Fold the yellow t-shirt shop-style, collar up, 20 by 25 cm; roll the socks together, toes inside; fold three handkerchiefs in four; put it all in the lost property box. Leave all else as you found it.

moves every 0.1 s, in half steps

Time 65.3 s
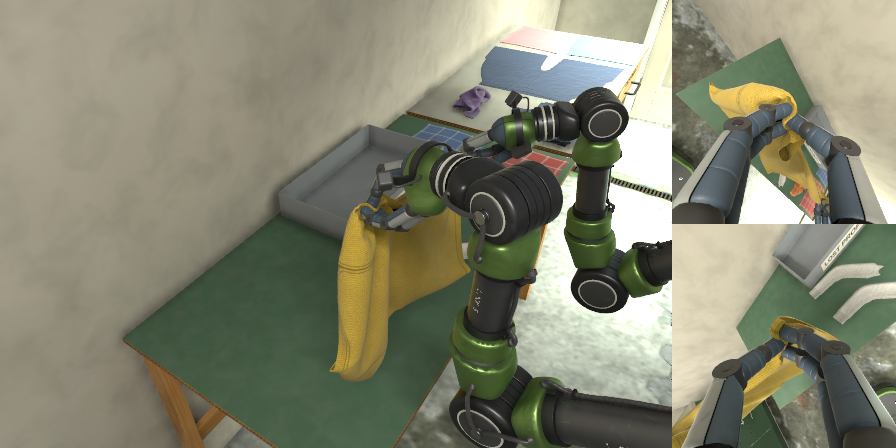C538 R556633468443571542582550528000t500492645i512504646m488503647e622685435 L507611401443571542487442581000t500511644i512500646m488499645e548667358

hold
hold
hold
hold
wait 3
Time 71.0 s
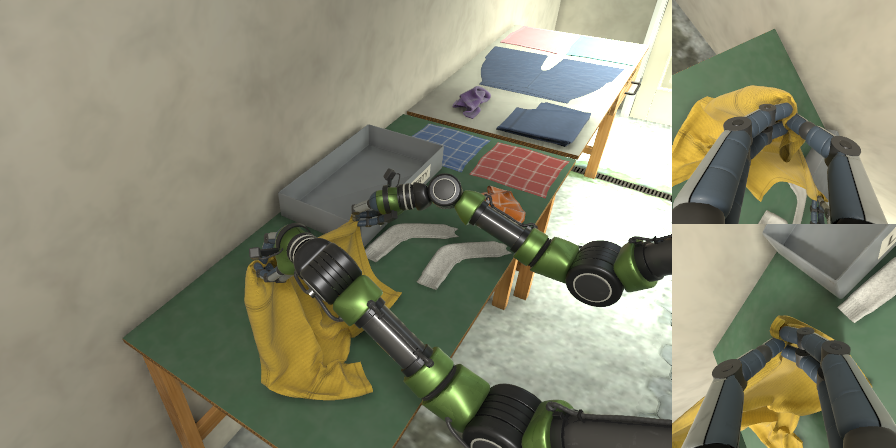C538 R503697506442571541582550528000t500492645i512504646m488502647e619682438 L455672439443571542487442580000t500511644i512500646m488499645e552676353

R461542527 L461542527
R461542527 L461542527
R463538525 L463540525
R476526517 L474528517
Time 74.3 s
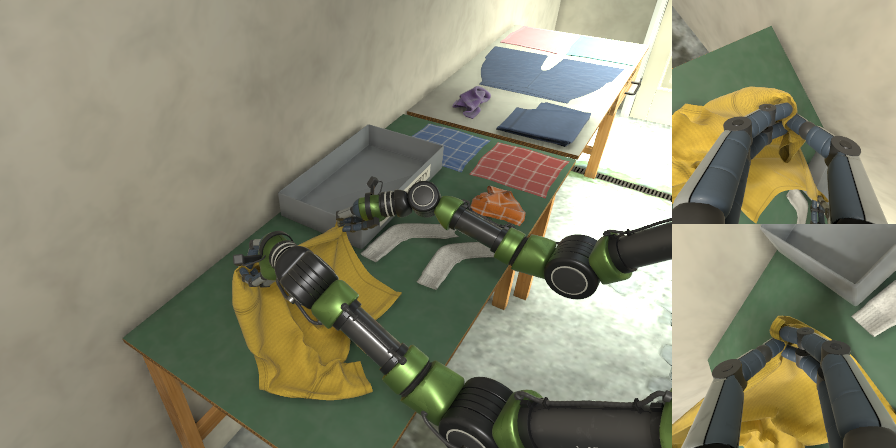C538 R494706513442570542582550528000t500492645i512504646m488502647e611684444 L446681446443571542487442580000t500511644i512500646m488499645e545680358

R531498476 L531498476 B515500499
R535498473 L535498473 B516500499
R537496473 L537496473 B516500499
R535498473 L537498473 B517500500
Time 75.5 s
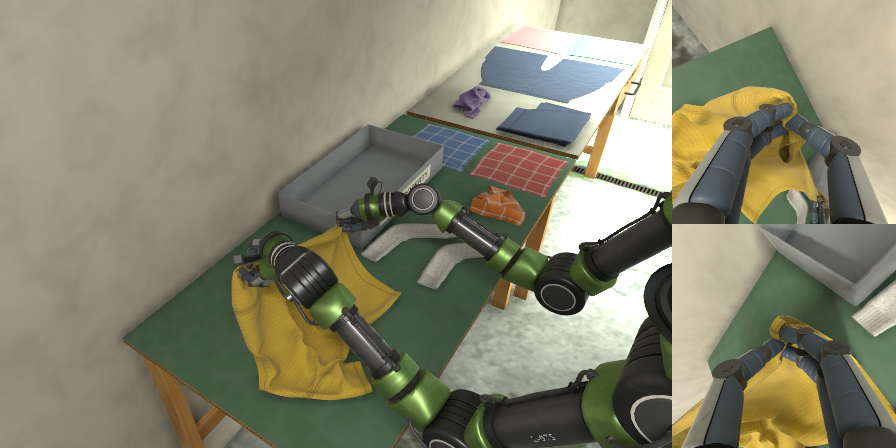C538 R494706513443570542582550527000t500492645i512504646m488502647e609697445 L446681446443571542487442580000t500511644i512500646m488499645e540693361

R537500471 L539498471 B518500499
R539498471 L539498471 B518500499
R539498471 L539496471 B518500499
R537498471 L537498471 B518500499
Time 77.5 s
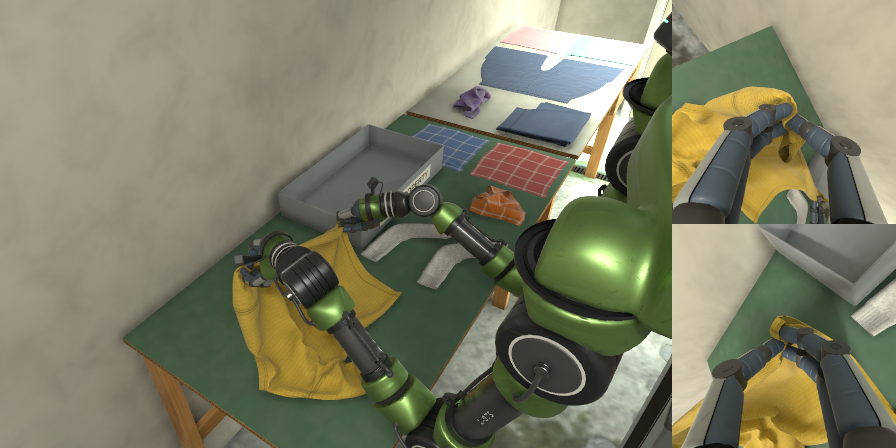C538 R495706513443570542582550527000t500492645i512504646m488502647e607707447 L446682446443571542487442580000t500511644i512500646m488499645e534704365

R515498490 L515496488 B506500500
R513498490 L513498490 B505500500
R509500493 L509498493 B504500500
L507500495
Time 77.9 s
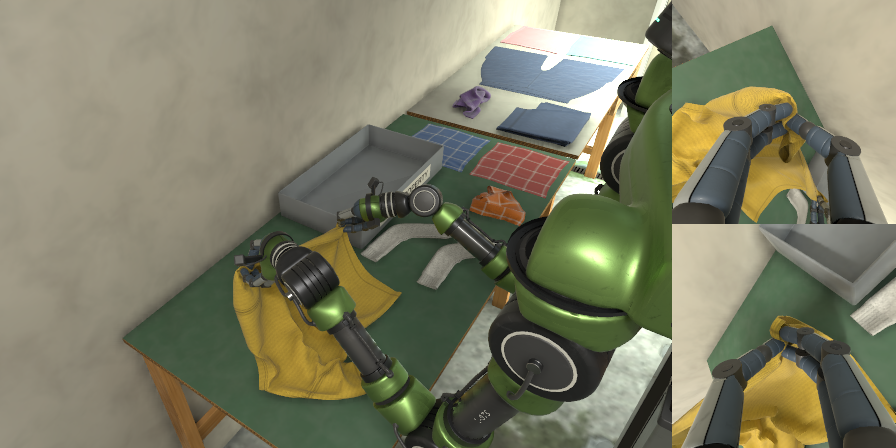C538 R495706512443571542582550527000t500492645i512504646m488502647e607707447 L446681446443571542487442580000t500511644i512500646m488499645e534705365

R505496495 B502500500
hold
R504498498
hold
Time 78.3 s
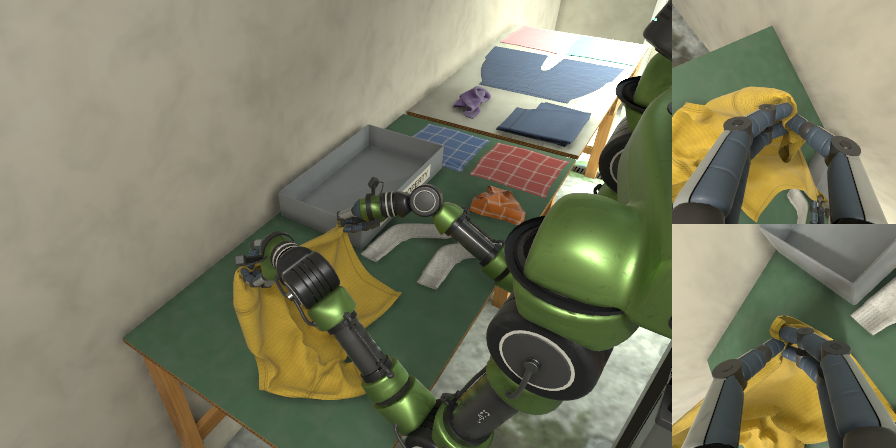C538 R495706512443570542582550527000t500492645i512504646m488502647e607707447 L446681446443571542487442580000t500511644i512500646m488499645e534705365

L502498498
hold
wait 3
R489510507500500498500 L487510508500500498500
R474522517498500496500 L474524516498500496500
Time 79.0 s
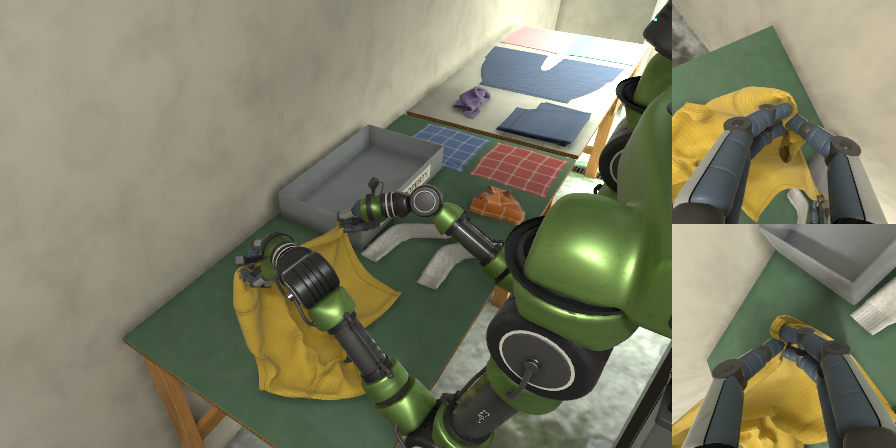C538 R495706512443571542582550527000t500492645i512504646m488502647e607707447 L446681445443571542487442580000t500511644i512500646m488499645e534705365

R463532525497500494500 L461534523495500495500
R459536527495500495500 L457538526495500495500
R461536527495500495500 L457536526495500495500
R465536527495500495500 L461536523
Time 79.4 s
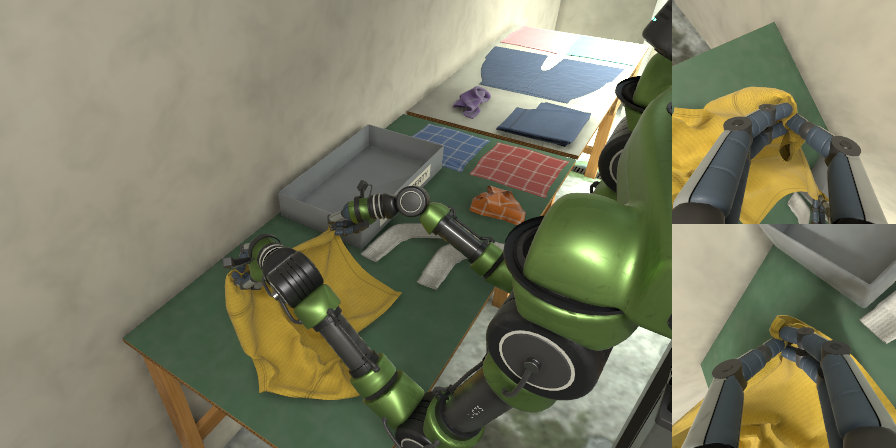C538 R489712516445573540583548526000t500492645i512504646m488502647e601706451 L440687449445573540485444582000t500511644i512500646m488499645e530703368

R467534524497500494500 L462534521498500496500
R467534524497500494500 L462534521497500494500
R467532522497500494500 L464534521495500495500
R469532522495500495500 L465534523495500495500
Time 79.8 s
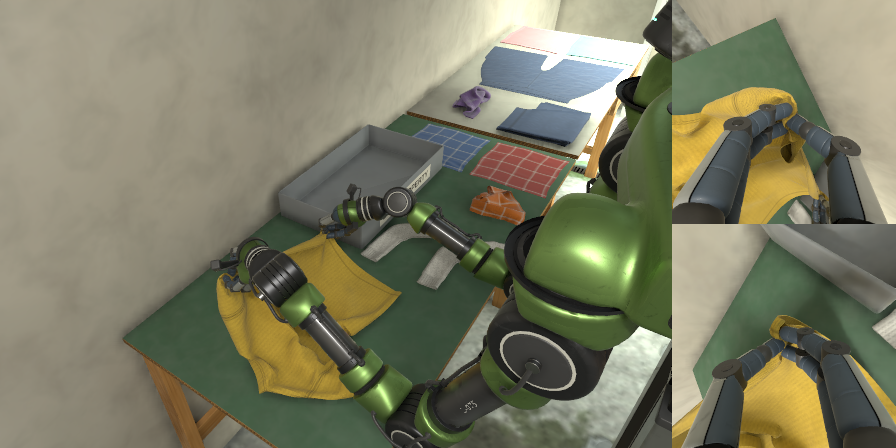C538 R483718521448576539585546525000t500492645i512504646m488502647e596704455 L433694454448576538483447583000t500511644i512500646m488499645e526701371

R470530520495500495500 L466534521495500495500
R472528520495500495500 L468534520497500494500
R476528519495500493500 L470534518495500495500
R476528517495500493500 L470532518495500495500
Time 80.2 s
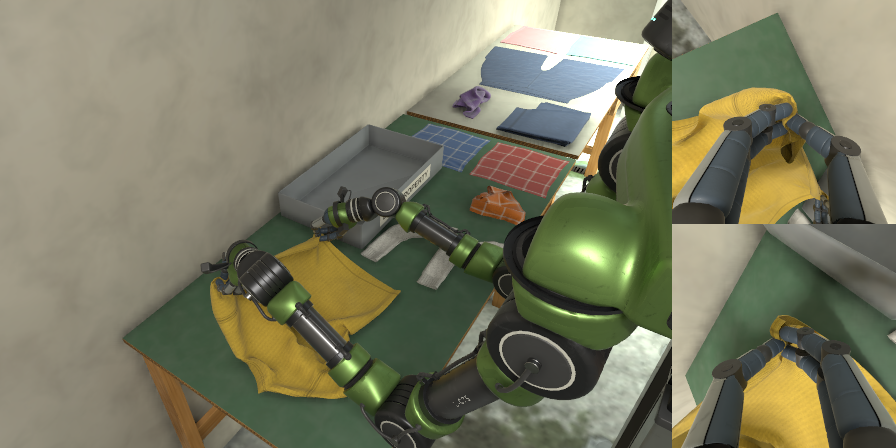C538 R478723524450579536587544524000t500492645i512504646m488502647e591701458 L428700457450579536482450584000t500511644i512500646m488499645e522699374

R478528517495500493500 L470532518495500495500
R478526517495500493500 L470530520495500493500
R478526517495500491500 L472532518495500493500
R478524515495500491500 L474530517495500493500
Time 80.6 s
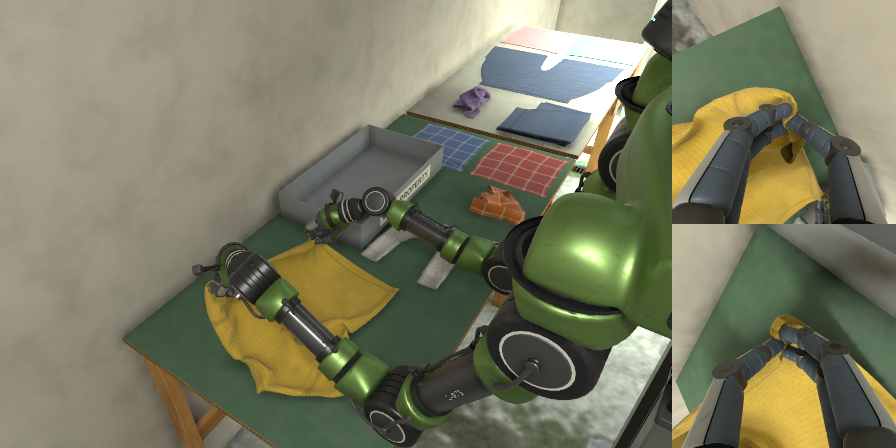C538 R474728527454582534589540523000t500492645i512504646m488502647e586699462 L423705461454582534480453586000t500511644i512500646m488499645e517696377

R478524515493500491500 L476532515495500493500
R479524513493500493500 L476530517495500495500
R482524514493500493500 L476530515495500495500
R484524514495500493500 L476528515495500495500
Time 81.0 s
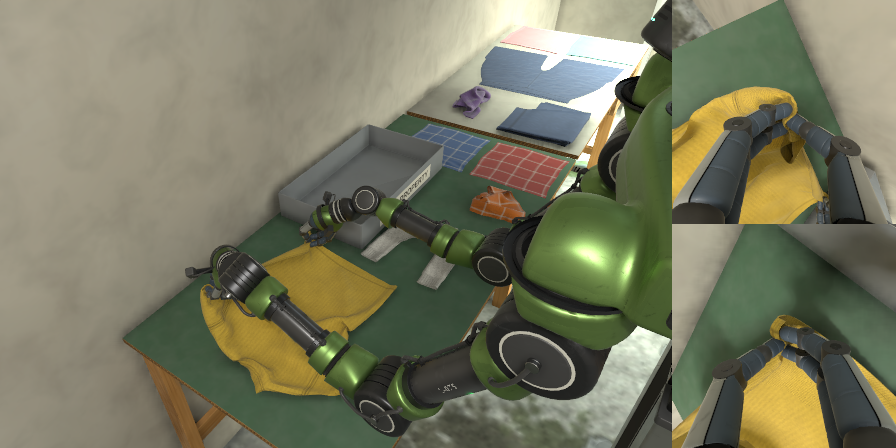C538 R470733530458585530590537521000t500492645i512504646m488502647e580695466 L418711463457584532478456587000t500511644i512500646m488499645e513693380

R485522512495500491500 L478528515495500493500
R485520512495500491500 L478528515495498493500
R487520510495500491500 L480528515495498493500
R487518510495500493500 L481526512495500495500
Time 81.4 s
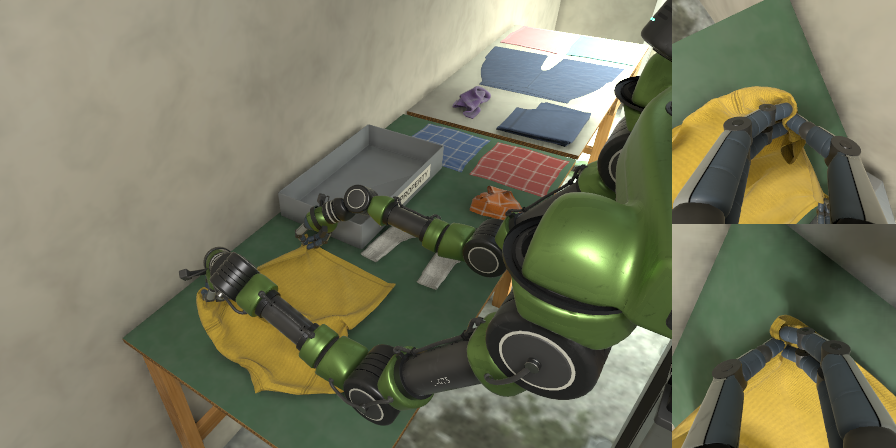C538 R468737532462588528592533520000t500492645i512504646m488502647e576691469 L414716466460587529476460588000t500511644i512500646m488499645e509689383

R493512505495500495500 L489518507498500496500
hold
hold
hold
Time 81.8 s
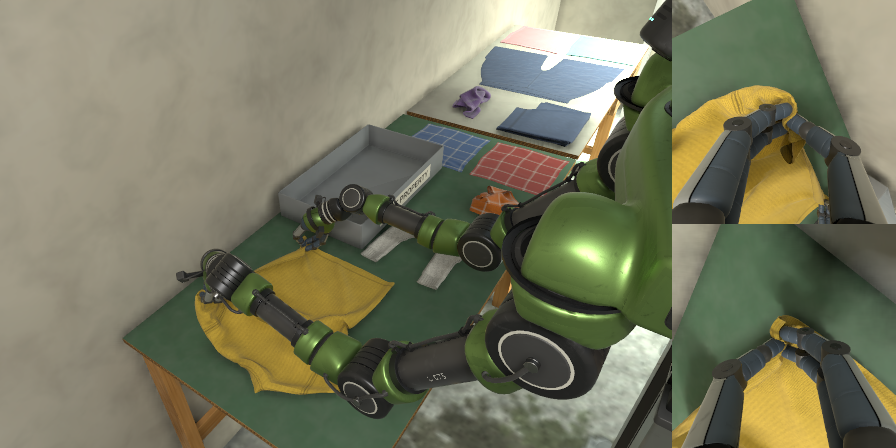C538 R467739533465590526593531519000t500492645i512504646m488502647e573689471 L413719467462588528475462589000t500511644i512500646m488499645e507688384

hold
hold
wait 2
L504498498
R506494497500500498500 L517498488498500498500
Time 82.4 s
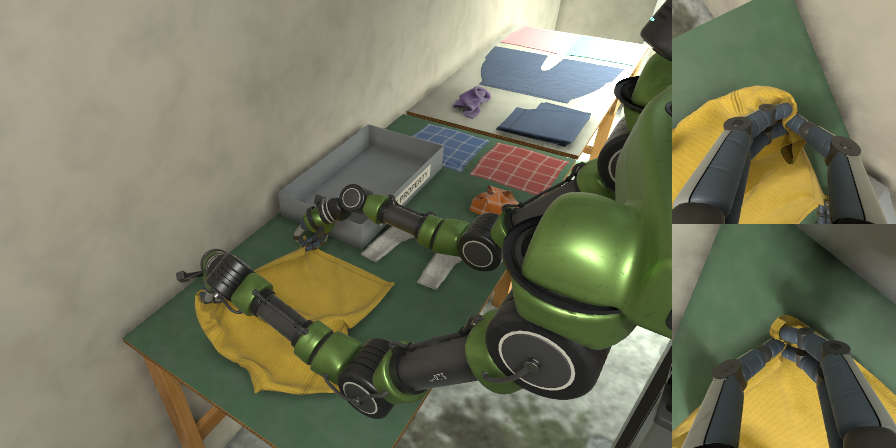C538 R467739533464590526593531519000t500492645i512504646m488502647e573689471 L413719467462588528475461589000t500511644i512500646m488499645e507688384

R509492495497500494500 L529498476497500494500
R513488492495500493500 L542500466495500493500
R513488490495500493500 L545500462495500493500
R513490490495500493500 L546500464495500493500
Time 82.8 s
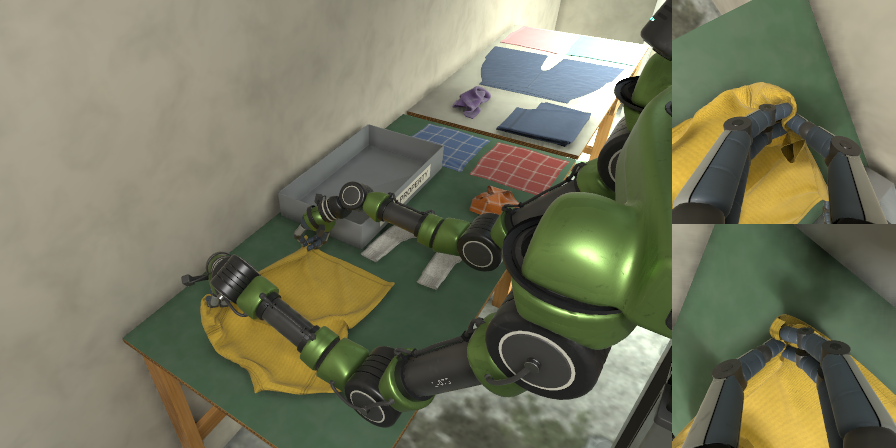C538 R468738532467591524594529519000t500492645i512504646m488502647e574689471 L417719464464590526474464590000t500511644i512500646m488499645e511691381

R513492490495500493500 L546502464495500493500
R515494490495500493500 L546504466495500491500
R515496490495500493500 L546504466493500491500
R515498490493500491500 L548508464493500489500
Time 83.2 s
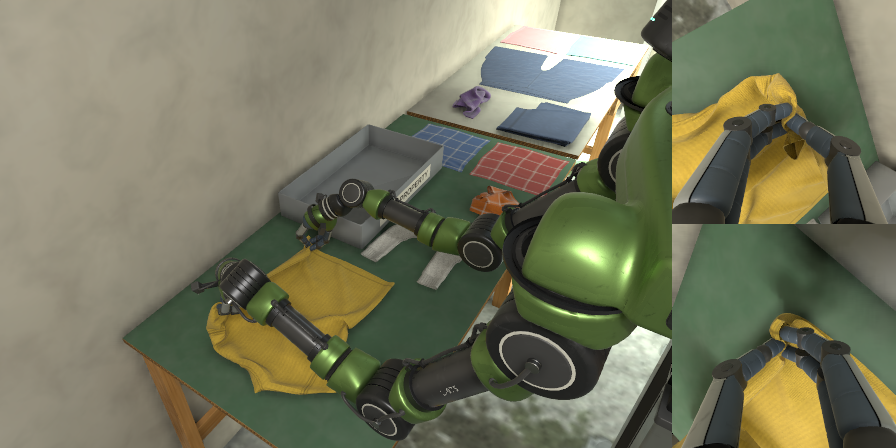C538 R470737530471593521595525518000t500492645i512504646m488502647e574689471 L425720457469592523473468591000t500511644i512500646m488499645e515695378

R515498490491500489500 L548512466490500487500
R515500490490500487500 L548522466490500485500
R515504490490500485500 L548528466488500485500
R515508488490500485500 L548534466488500485500
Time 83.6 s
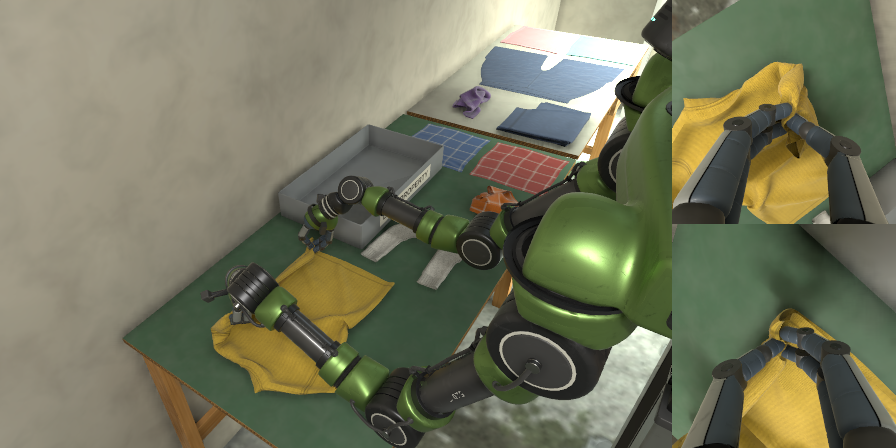C538 R472737528477596516597520517000t500492645i512504646m488502647e573688472 L433723452475595518471475592000t500511644i512500646m488499645e519697375

R513508488490500485500 L546538466488500485500
R513508488490500487500 L541538471490500485500
R513508490490500487500 L537540473490500485500
R511508491490500487500 L531536478490500485500
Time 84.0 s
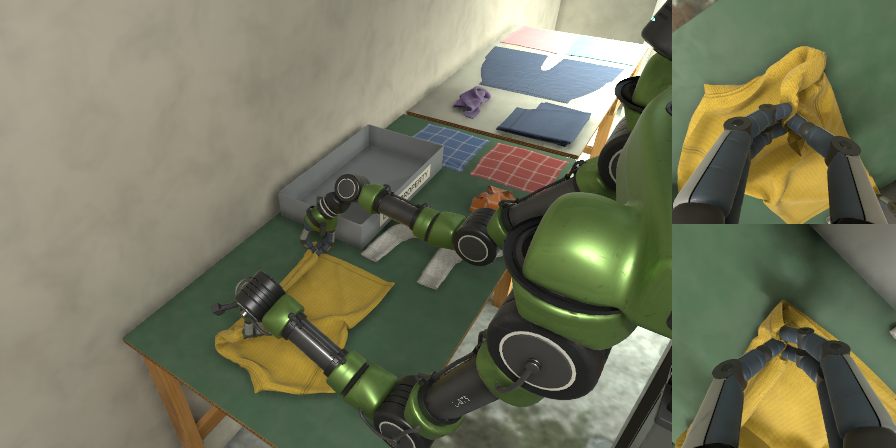C538 R474739527485598511598513516000t500492645i512504646m488502647e571686473 L440729447483598512469483594000t500511644i512500646m488499645e522699373

R511510493492500487500 L529536478490500485500
R509508493492500487500 L526534481490500487500
R509510493493500489500 L524536483490500487500
R509510493493500489500 L520534485490500487500
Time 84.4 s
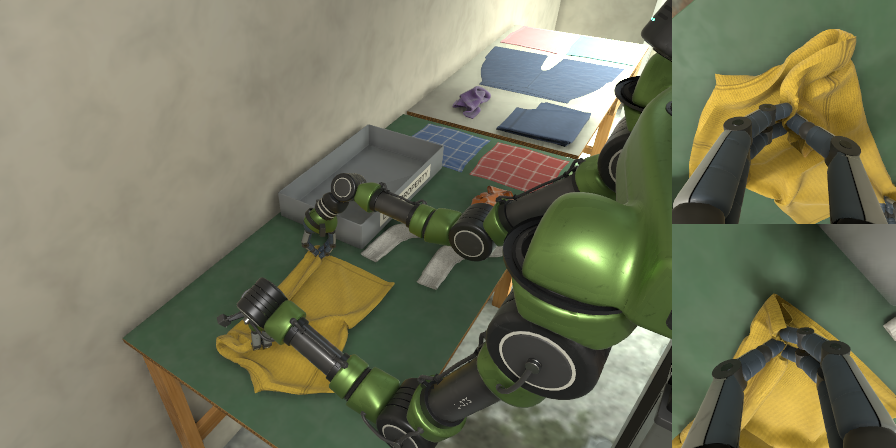C538 R476741525492599506599507516000t500492645i512504646m488502647e568684474 L444735443491599507468491594000t500511644i512500646m488499645e523700372

R509510493493500489500 L519536488490500487500
R507510495493500489500 L517534488490500487500
R507512493493500489500 L513534490491500489500
R505508495 L509524493
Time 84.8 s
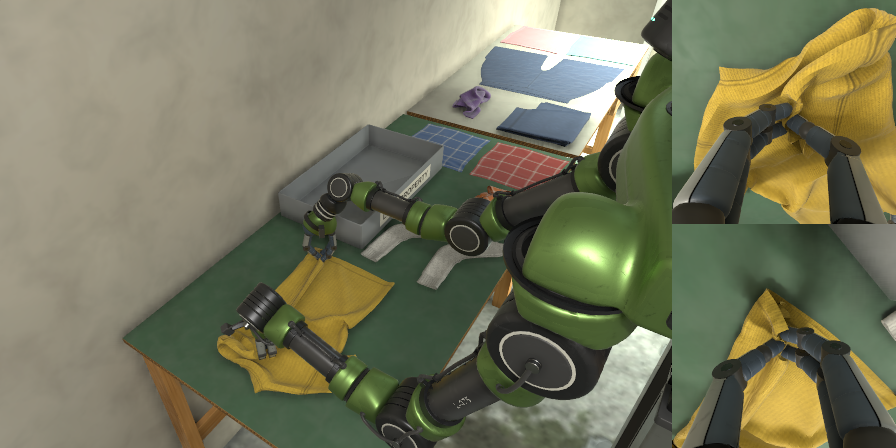C538 R477743524498600502599502515000t500492645i512504646m488502647e566681476 L447741441498600501468498595000t500511644i512500646m488499645e522700373

hold
R504500498498500498500 L504502498500500498500
hold
hold
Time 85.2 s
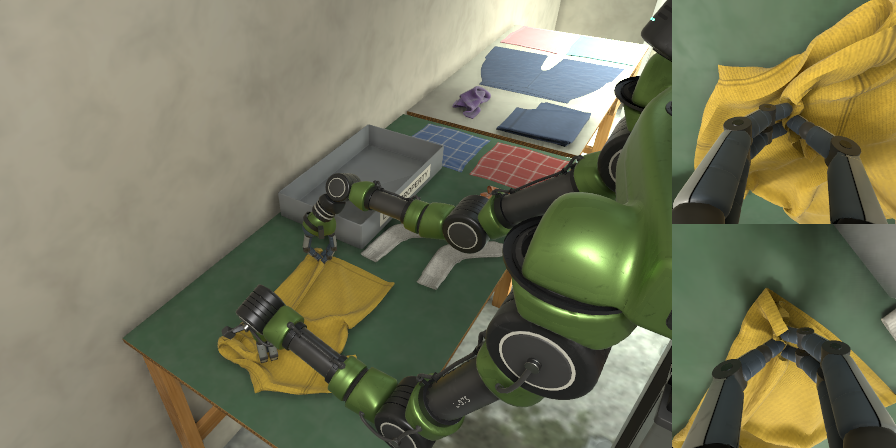C538 R477743524500600500599500516000t500492645i512504646m488502647e565680476 L448743441500600500468500595000t500511644i512500646m488499645e522699373

hold
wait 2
R502500500t500525484i500482489m500481488 L502500498t500477487i500518490m500516491
R502502500t500508494i500498496m500498496 L502502498t500492495i500500497m500499497
Rt500487500i500517500m500518500 Lt500511501i500486500m500480501
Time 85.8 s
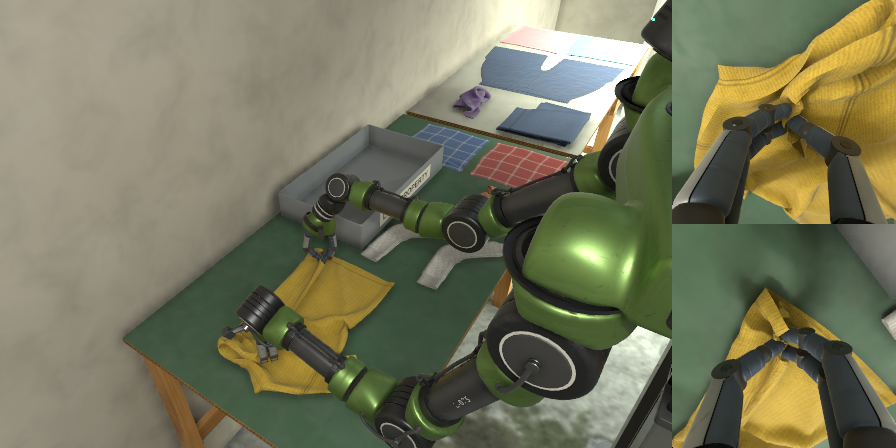C538 R477744524500600500599500516000t500492644i512506645m488503646e565680477 L448743441500600500468500595000t500510643i512499645m488497645e522699373

R502502500t500479501i500523501m500525501 L500502500t500518502i500478501m500474502
Rt500475502i500524502m500527501 Lt500522502i500472501m500474502
Rt500485501i500513501m500515500 Lt500513501i500480501m500486501
Rt500495500m500506500 Lt500505500i500490500m500495500
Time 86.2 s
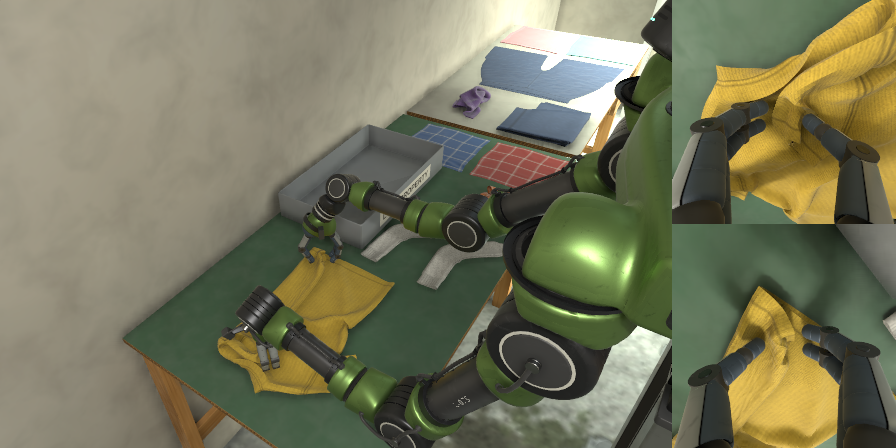C538 R477744524500600500599500515042t500469645i512528647m488529646e565680477 L447744441500600500468500595041t500530645i512473646m488472647e522699373

Lt500499500
Rm500499500 Lt500499500
Rt500501500
R502498498
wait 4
L502498498
R502490498 L504492498
R504482498 L504484498
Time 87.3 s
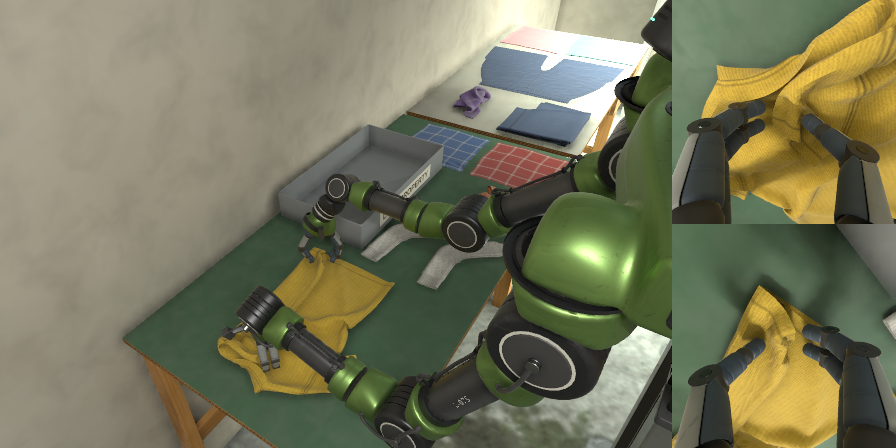C538 R477744524500600500599500515041t500471645i512528647m488528646e565680477 L448743441500600500468500595041t500529645i512472646m488472647e522699373

R506468497 L506470497
R507456495 L505458495
R507444495 L507446495
R509438493 L509438493
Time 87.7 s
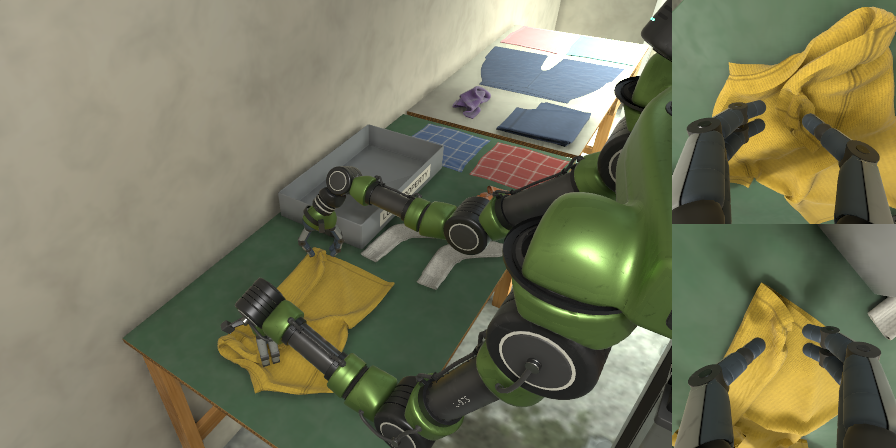C538 R478737524500600500599500515041t500471645i512528647m488528646e566681476 L448737440500600500468500595041t500529645i512472646m488472647e522699373

R511434493 L509436493
R513434492 L511436493
R517436490 L515438492
R520438485 L519440489
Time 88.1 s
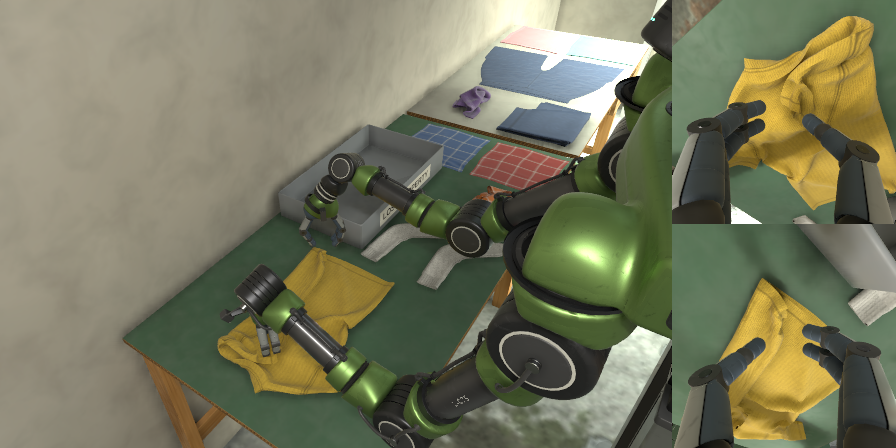C538 R479728523500600500599500516041t500471645i512528647m488528646e567682475 L450728439500600500468500595041t500529645i512472646m488472647e521699373

R530440480 L526440486
R539440473 L534440483
R550440465 L544440478
R559438460 L551440475
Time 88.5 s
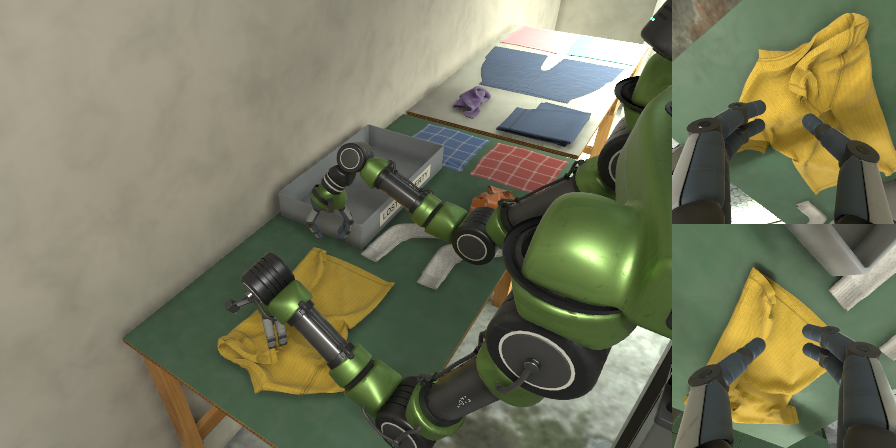C538 R485718519500600500599500515041t500471645i512528647m488528646e570686473 L454718437500600500468500595041t500529645i512472646m488472647e523699373

R570438453 L559438472
R578436448 L563436472
R583436443 L569436469
R589436440 L574436466
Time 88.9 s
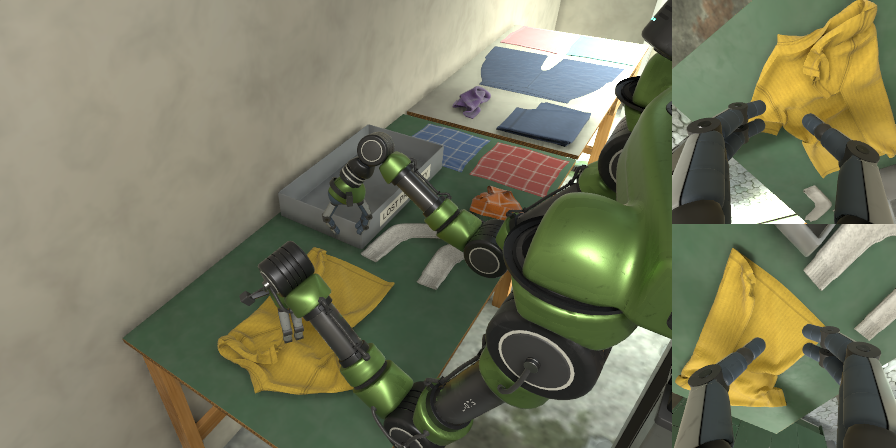C538 R498707510499600500599501515041t500471645i512528647m488528646e577692469 L465707432500600500468500595041t500529645i512472646m488472647e526701371

R594434435 L580434463
R594438435 L580436463
R570454453 L559454474
R541474473 L534474485
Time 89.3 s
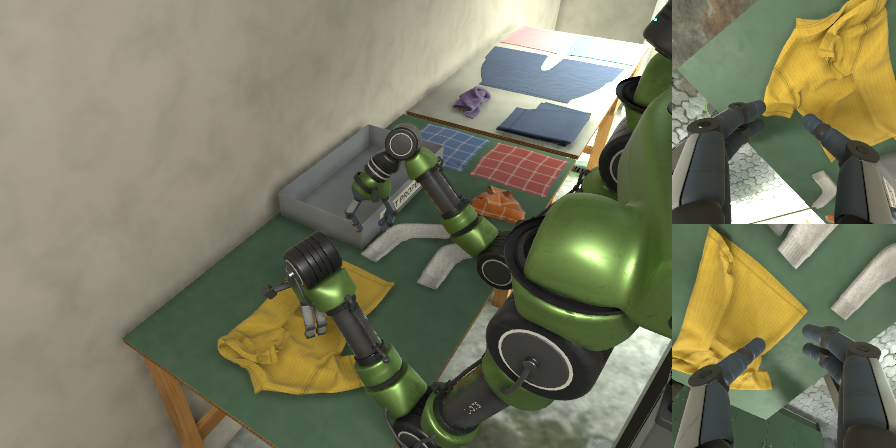C538 R512698500499600500599501515041t500471645i512528647m488528646e583697464 L477698427499600500468499595041t500529645i512472646m488472647e529703370

L511492494
R504498498
hold
hold
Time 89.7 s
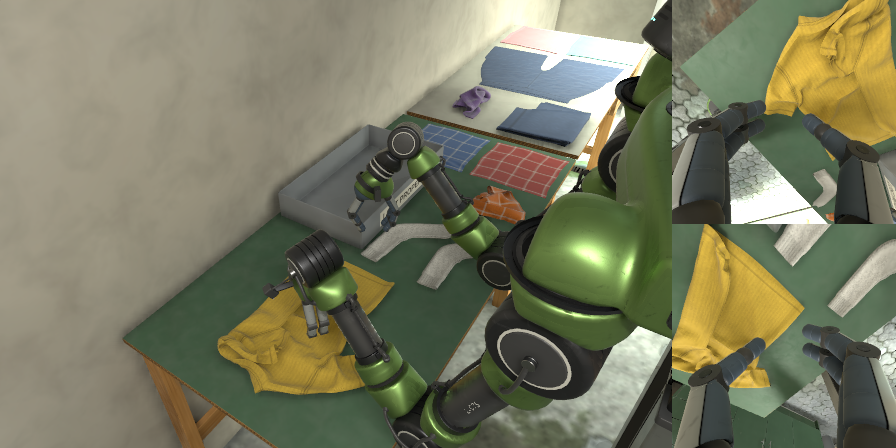C538 R512697500500600500599500515041t500471645i512528647m488528646e583697464 L477698427500600500468500595041t500529645i512472646m488472647e529703370

R469512512 L467500508
R435528527 L430504519
R408544536 L399508527
R400550539 L389514531
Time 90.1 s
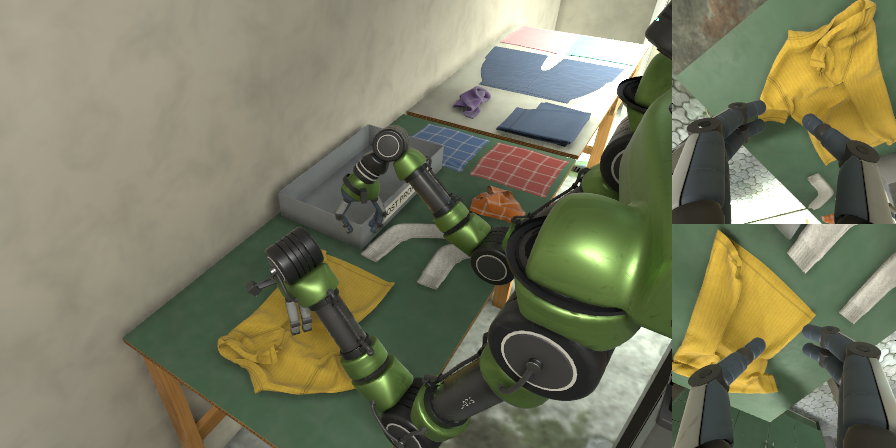C538 R503702504501600499599499515041t500471645i512528647m488528646e580695466 L466698430500600500468500595041t500529645i512472646m488472647e524700373

R406552534 L395516528
R411552532 L403516527
R421554526 L413516525
R424556524 L417518525
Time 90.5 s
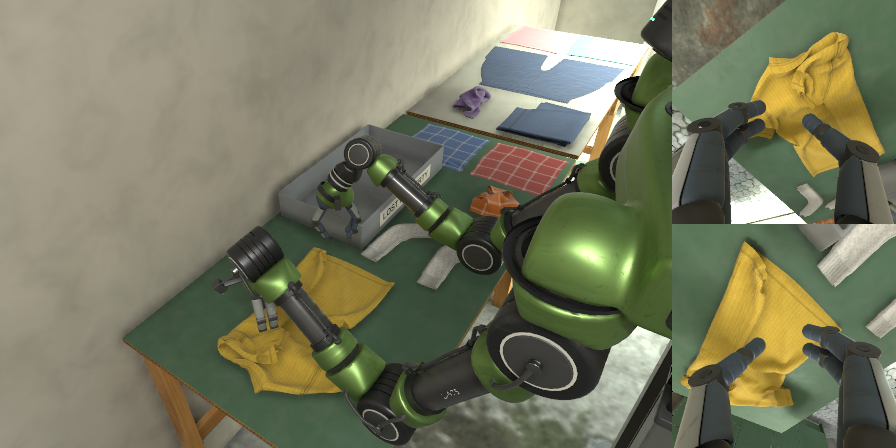C538 R488711510501600499599499515041t500471645i512528647m488528646e572689469 L450701435501600500468500595041t500529645i512472646m488472647e515695377

R430558519 L424520524
R436560516 L431522525
R441562512 L439524524
R445566509 L447528525
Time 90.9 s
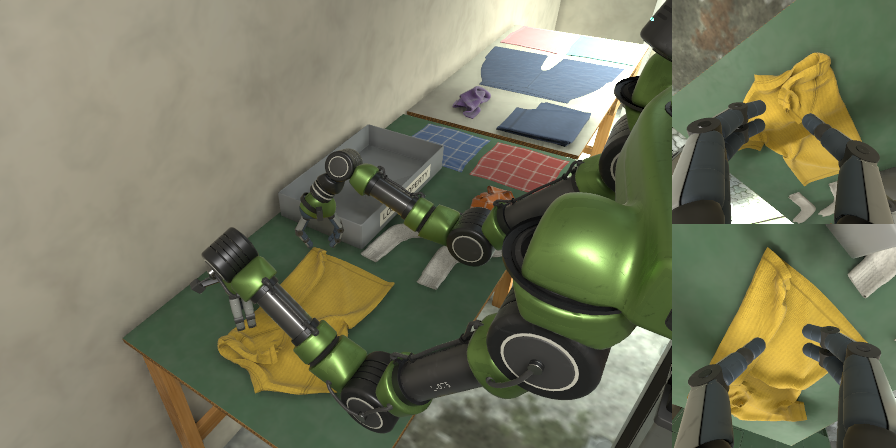C538 R477721513501600499599499516041t500471645i512528647m488528646e567685471 L439705439501600500468500595041t500529645i512472646m488472647e508690379

R450570506 L451530525
R454572504 L454534522
R464572503 L456536522
R472568502 L460540519
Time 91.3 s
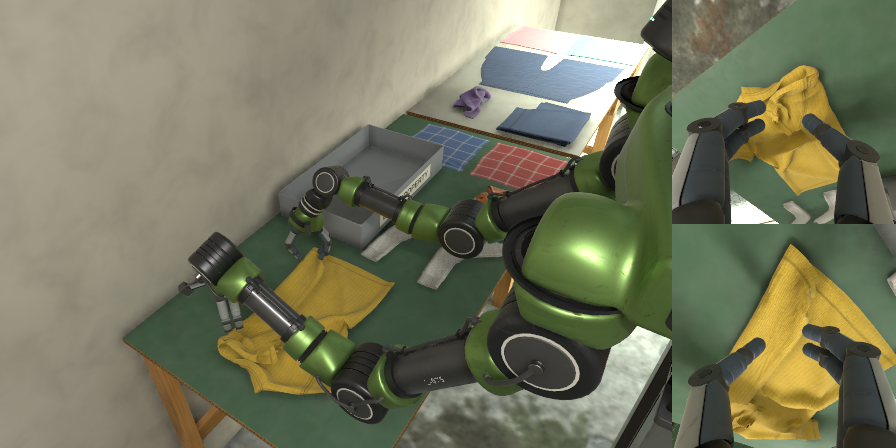C538 R470733513501600499599499516040t500471645i512528647m488528646e562680472 L431711443500600500468500595041t500529645i512472646m488472647e504687381

R484562500 L464542519
R494556499 L468544518
R500552498 L472546516
R502546500 L477546513
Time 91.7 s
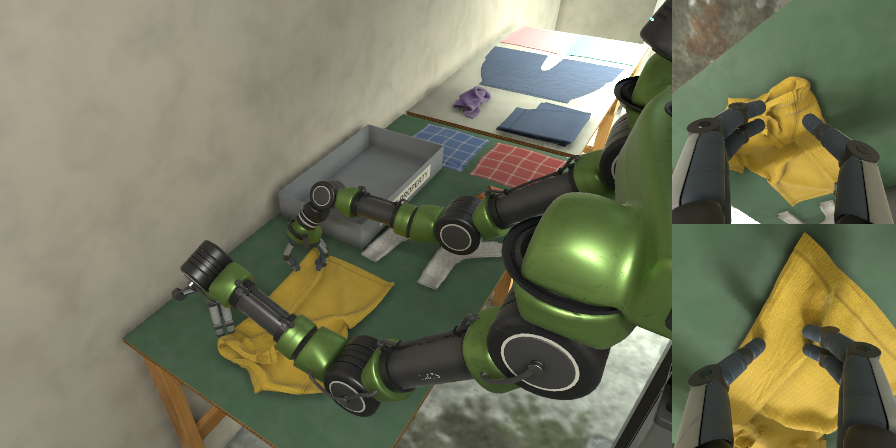C538 R468743513500600500599500516040t500471645i512528647m488528646e560678473 L425719446500600500468500595041t500529645i512472646m488472647e502684383

R502530500 L487534508
R504514499 L495518505
hold
L502500500
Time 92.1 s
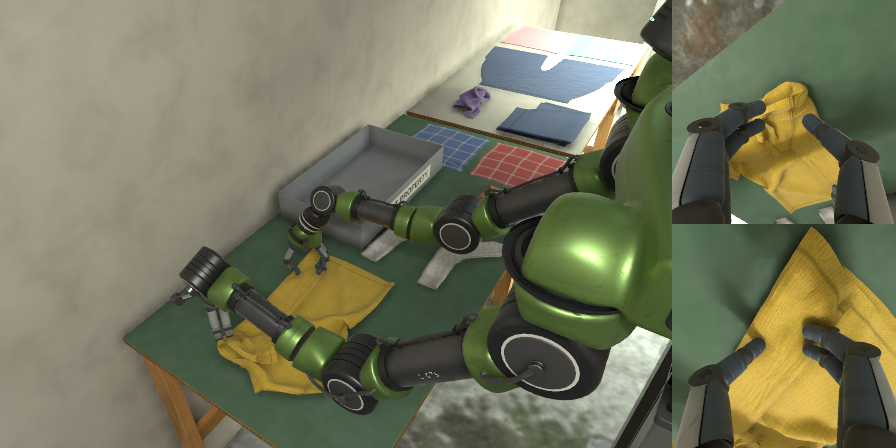C538 R468745514500600500599500515040t500471645i512528647m488528646e560677473 L424722447500600500468500595041t500529645i512472646m488472647e501683383

hold
hold
hold
hold
Rt500501500 L502496500
hold
hold
hold
Rm500500501
hold
Rm500501501
hold
hold
Rt500499500
Rm500501500
hold
hold
hold
Rt500500501
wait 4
Ri500501501
Rt500500499
hold
Rt500499499
hold
L507502495500498500500
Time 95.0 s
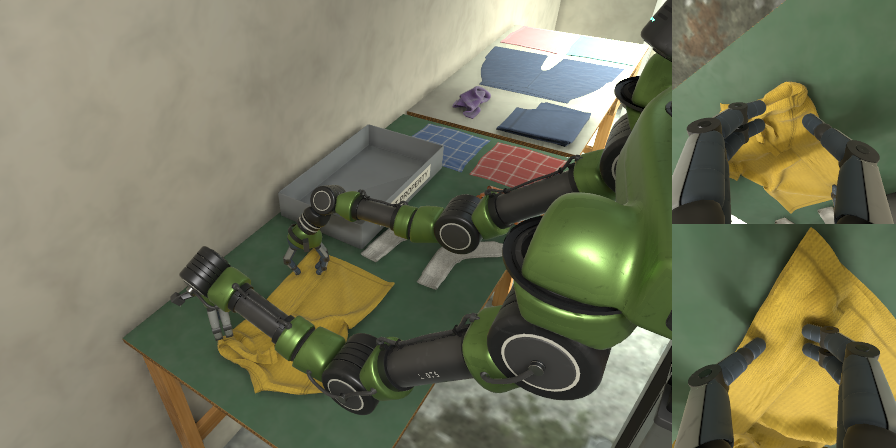C538 R468745514500600500599500515040t500471645i512528647m488528647e560677473 L424722447500600500468500595041t500529645i512472646m488472647e501683384

R502504498 L525512477500492500500
Rm500502500 L544524454500486500500
R504504498i500501500 L557534440500482500500
Rt500500501m500501500 L560536438500480500500
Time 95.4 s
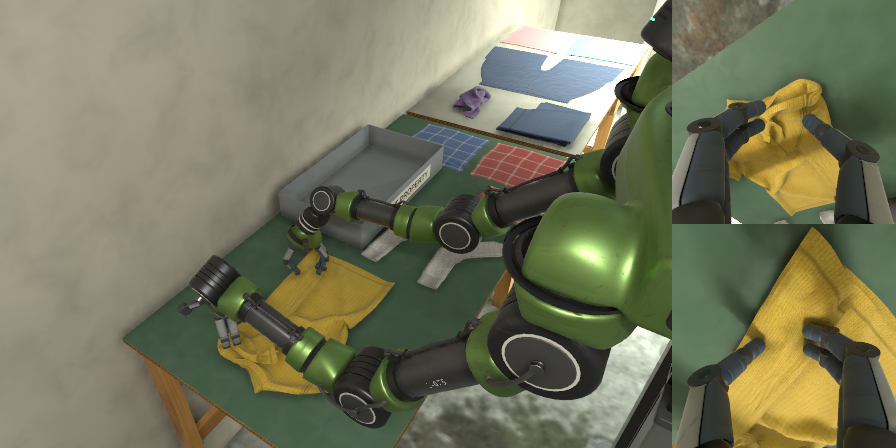C538 R468745514500600500599500515041t500470645i512528647m488529647e559677473 L429725441500600500462500593041t500529645i512472646m488472647e507689379

R504504499 L555538444500480500500
L548538453500480500500
Rt500501500 L536538463500480500500
L527538474500482500500
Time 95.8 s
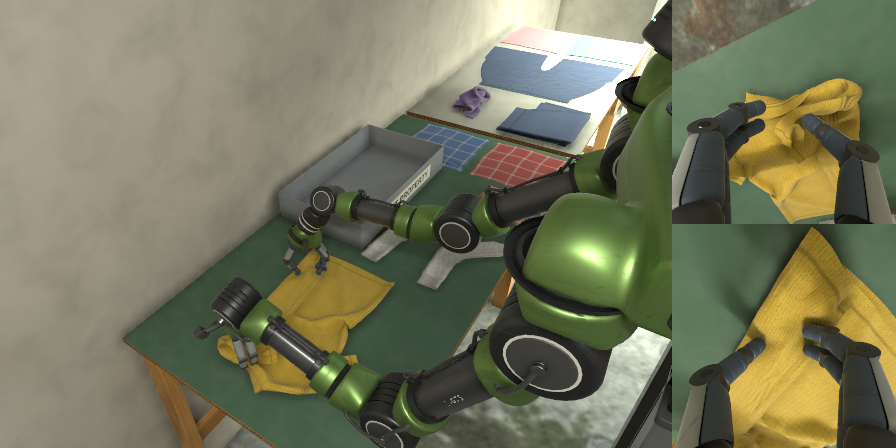C538 R468745514500600500599500515040t500471646i512528647m488528646e559677473 L437732433500600501452499588041t500529645i512472646m488472647e516697372

L516536486
L509536495498494500500
L504536499
L504536499
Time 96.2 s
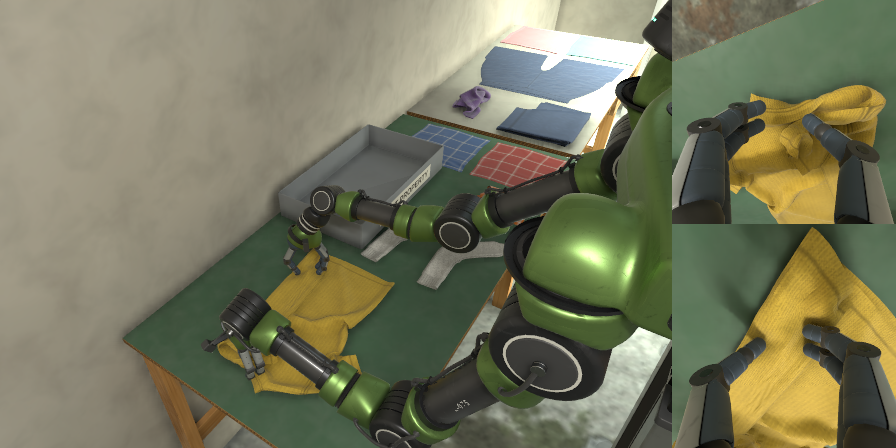C538 R468745514500600500599500515040t500471646i512528647m488528646e559677473 L439738431500600500447500585041t500529645i512472646m488472647e520699371

L504536501
Rm500500501 L506536503
Ri500499500 L507534505
Rt500500499 L507532505
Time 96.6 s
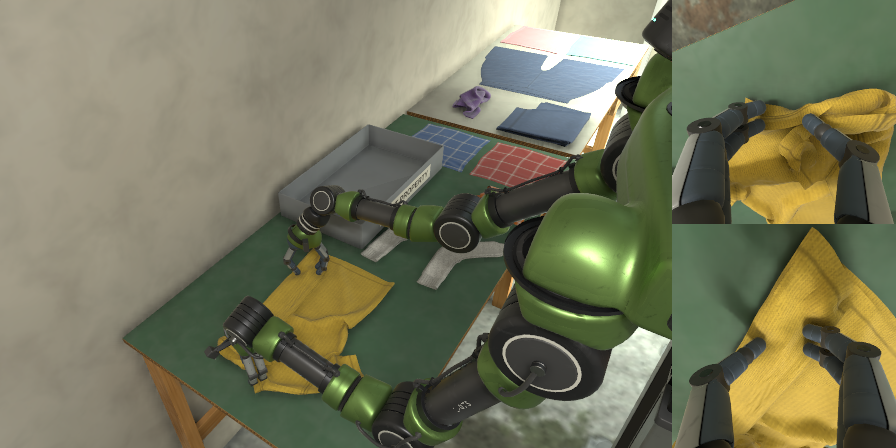C538 R468745514500600500599500515040t500471646i512528647m488528647e559677473 L439744432500600500447500585041t500529645i512472646m488472647e521699370

L500522498
L493512491
L488504483
L486504482
